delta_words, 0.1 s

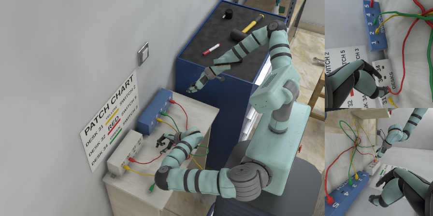R 121 1279 1233, -66 68 31, -44 -2 -90, 16, tips 12 20 104, 13 59 105, 5 37 62. L -31 1406 956, -63 69 -36, 51 2 -86, 15, tips 13 -20 104, 13 -59 105, 5 -37 62. Camera 2310, -1 76 65, 100 1 0

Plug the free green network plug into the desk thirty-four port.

R right 0 tipaway 0 open 1t500499500i500500500m500500500 L left 9 down 2 near 41 tipnear 1 ccw 10 close 1t500501500i500500500m500500500
